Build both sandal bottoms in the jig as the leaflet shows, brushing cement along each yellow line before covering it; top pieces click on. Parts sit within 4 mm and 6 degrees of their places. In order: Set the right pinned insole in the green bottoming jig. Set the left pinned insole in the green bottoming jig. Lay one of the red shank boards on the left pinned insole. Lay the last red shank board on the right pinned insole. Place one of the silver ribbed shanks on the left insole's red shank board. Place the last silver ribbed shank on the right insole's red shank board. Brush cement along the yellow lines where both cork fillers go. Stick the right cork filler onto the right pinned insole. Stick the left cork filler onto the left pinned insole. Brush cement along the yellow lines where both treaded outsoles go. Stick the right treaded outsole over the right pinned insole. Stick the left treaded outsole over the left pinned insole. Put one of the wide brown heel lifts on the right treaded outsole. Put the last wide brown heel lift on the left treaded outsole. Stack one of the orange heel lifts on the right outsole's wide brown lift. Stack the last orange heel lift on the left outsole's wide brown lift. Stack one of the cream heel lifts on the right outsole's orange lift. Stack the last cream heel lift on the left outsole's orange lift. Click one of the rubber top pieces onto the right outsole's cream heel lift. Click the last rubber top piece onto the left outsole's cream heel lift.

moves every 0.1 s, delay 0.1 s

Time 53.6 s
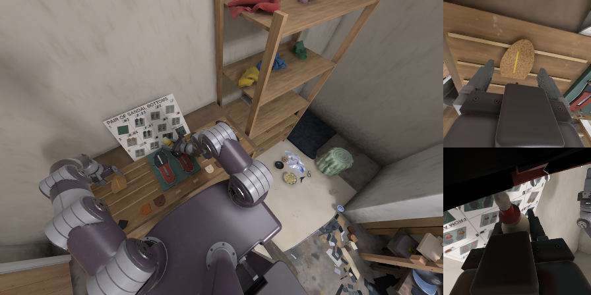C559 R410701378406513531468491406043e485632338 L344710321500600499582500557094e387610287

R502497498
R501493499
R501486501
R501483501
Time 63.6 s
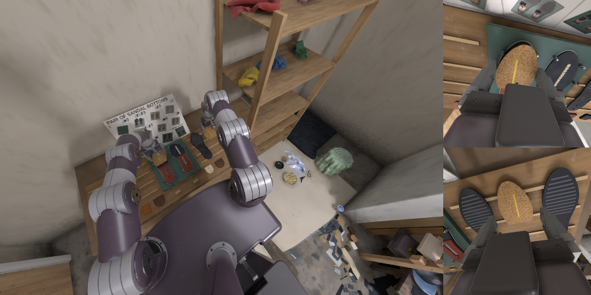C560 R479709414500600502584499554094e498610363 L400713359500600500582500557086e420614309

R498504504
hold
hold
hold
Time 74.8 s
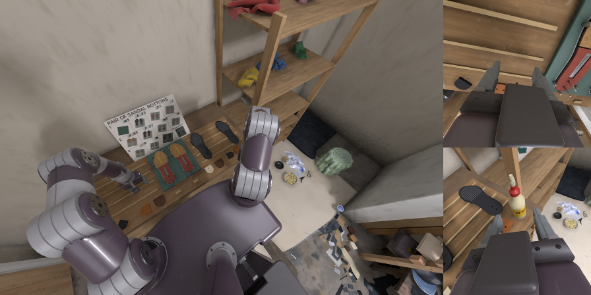C559 R542703371519550584598500478066e540614353 L385712311500600499583500556070e403591291

R507515520
R509521528
R509523532
R508522532
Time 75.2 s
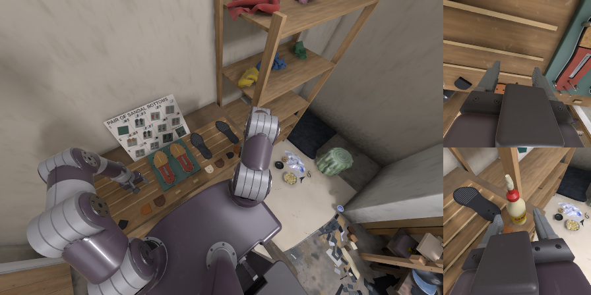C559 R545710381519550585598500478066e541618355 L385712311500600499583500556070e403591291

R507519529
R505515523
R504510517
R503506510
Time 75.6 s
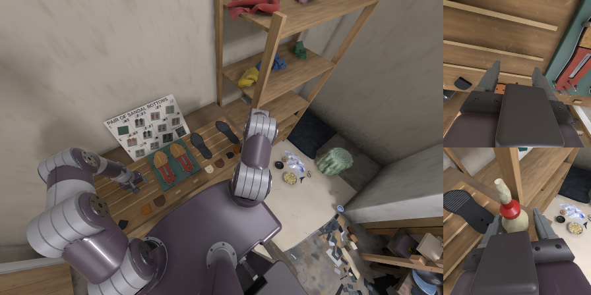C559 R547715391519550585598500478066e540621356 L385712311500600499583500556070e403591291

hold
R501502501500500501500
R500502500500500501472
hold
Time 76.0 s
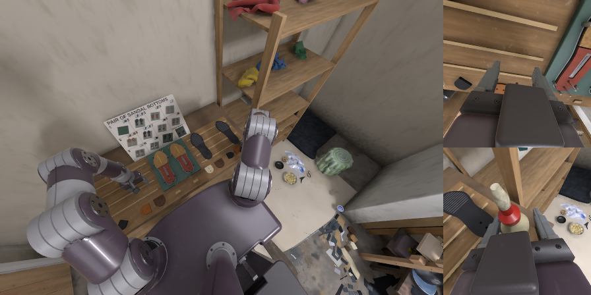C559 R547716392519550585598500478051e541621356 L385712311500600499583500556070e403591291

R501503501
hold
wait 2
R501491501500500500490
R499478501500499499500
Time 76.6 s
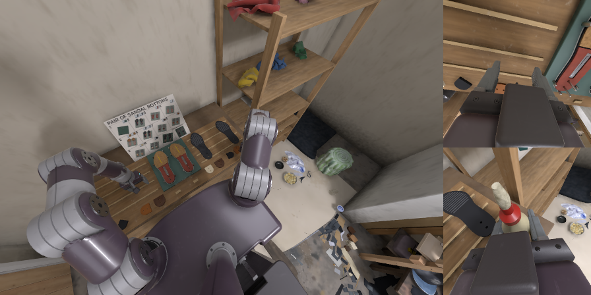C559 R547716391519550584598500478044e541620356 L385712311500600499583500556070e403591291

R489472501500495494500
R476474500501489488500
R458482498501479480500
R444490498502472474500
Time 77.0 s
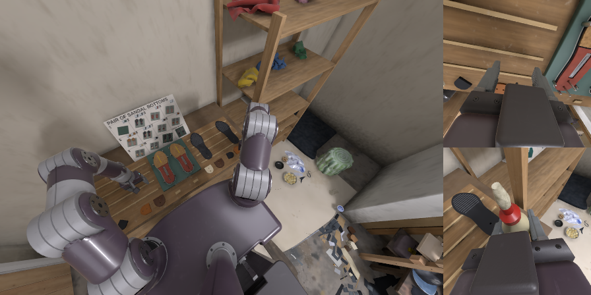C559 R540704391515548586599489489043e533611357 L385712311500600499583500556070e403591291

R436495496503469471500
R434496496504468470500
R434496495506469470500
R433495495508469470500
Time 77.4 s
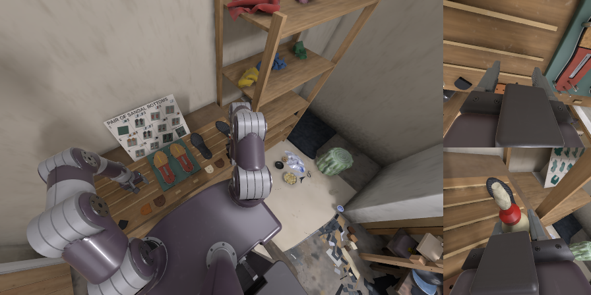C559 R514701389496542590581449528043e513612356 L385712311500600499583500556070e403591291

R433495494510469470500
R433495494511469470500e445499485
R433495494513470471500
R433495493515471472500
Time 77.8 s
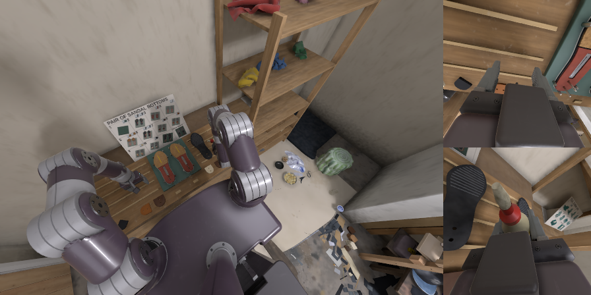C559 R485698387473537589534417544043e494612351 L385712311500600499583500556070e404591291

R433495493517471473500
R433495493518472473500
R433495493520473474500
R433495493522473476500
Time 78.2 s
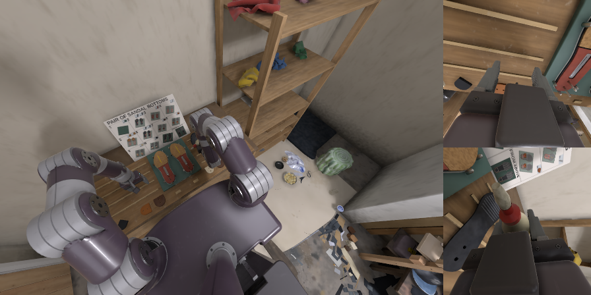C559 R457696384452530583483405525043e480611344 L385712312500600499583500556070e404591291

R433495492523473477500
R433495492524473477500
R434494491526475479500
R434494491528475481500
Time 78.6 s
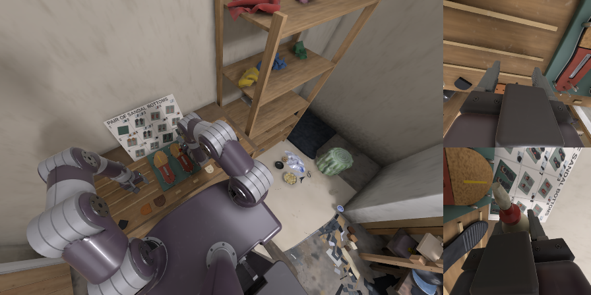C559 R429693381433524570450415481043e471612339 L385712312500600499583500556070e404591291

R434494491528475483500
R435494491529476484500
R435494491531477486500
R436494491532478488500
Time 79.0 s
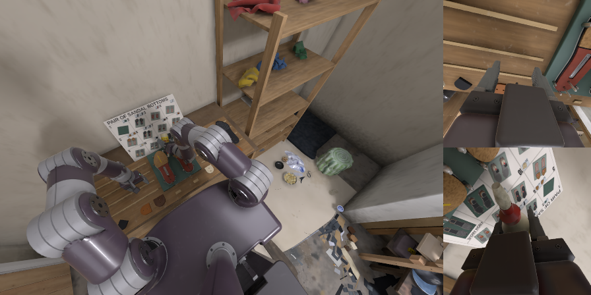C559 R402690377417517553447447434043e466616335 L385712312500600499583500556070e404591291

R443498492530479489500
R451504492527481491500
R466513496518487494500
R479519500509494497500
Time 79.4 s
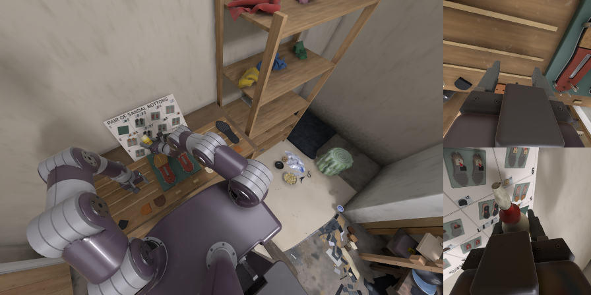C559 R378691374407512534465487407043e464628333 L386712312500600499583500556070e404591291

R490521502
R496520502
R500513501
R502505501
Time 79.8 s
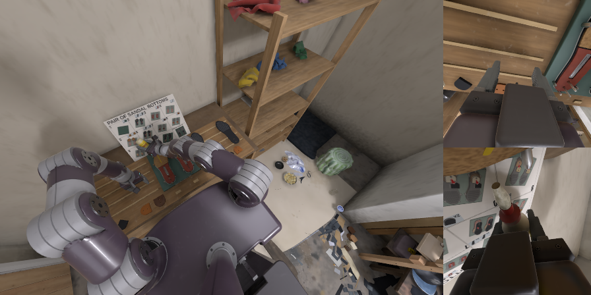C559 R373699374406513531467492406043e466640331 L386712312500600499583500556070e404591291

hold
hold
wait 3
R501499500
hold
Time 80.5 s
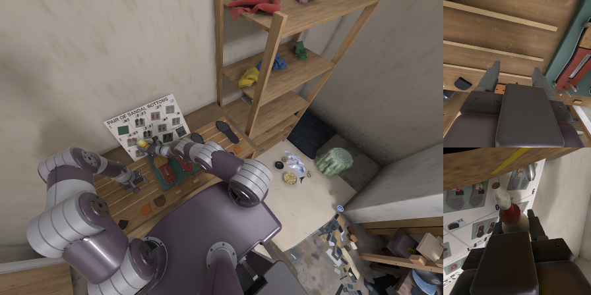C559 R374699374406513532467491406043e466639331 L386712312500600499583500556070e404591291

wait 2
R502500500
R503500499
R504501498
hold
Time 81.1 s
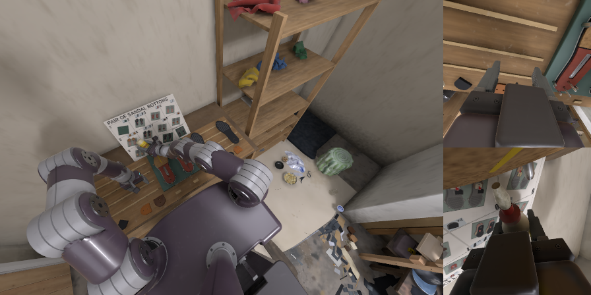C559 R374699374406513532467491406043e466639331 L386712312500600499583500556070e404591291

R502502500
R501502500
R502502500
R502501500
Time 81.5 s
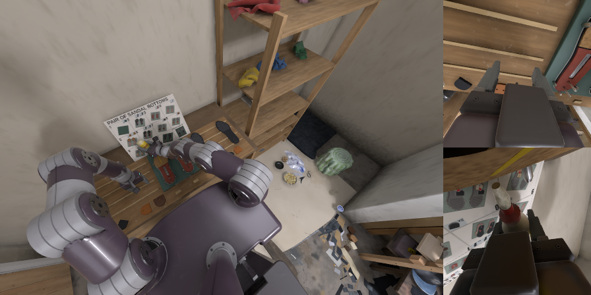C559 R374699374406513532467491406043e466639331 L386712312500600499583500556070e404591291

hold
R501501500
R501502500
hold
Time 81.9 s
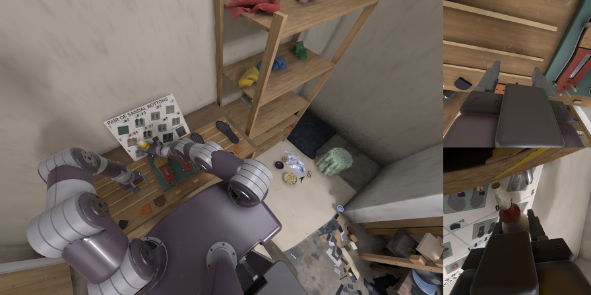C559 R374700374406513532467491406043e466640331 L386712312500600499583500556070e404591291

hold
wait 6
R503501499
R504501497
R506502494
